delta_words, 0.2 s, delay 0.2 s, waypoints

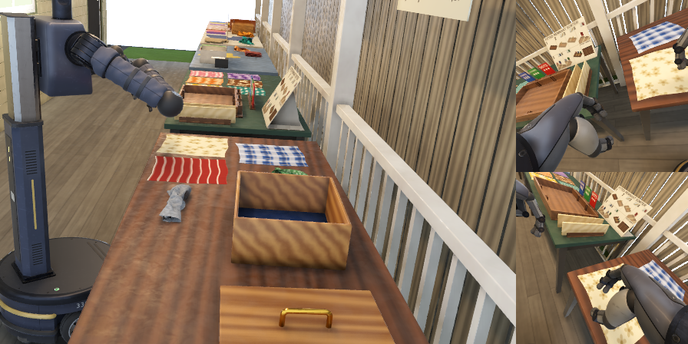R -397 536 2252, -14 98 16, 76 0 65, 36, tips 15 21 124, 24 72 125, 6 73 125, -10 40 66, -21 39 60. L -506 536 2458, 8 98 -19, -92 0 -40, 37, tips 15 -21 124, 23 -73 125, 7 -73 125, -10 -41 65, -21 -39 60. Base. Camera 686, 3 33 94, 100 -8 0

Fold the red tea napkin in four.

R up 1 tipaway 0 open 1t500499500i500500500m500500500r500500499l500500500 L left 1 tipaway 0 open 1t500500500i501500500m500500500l500500500 B515498357
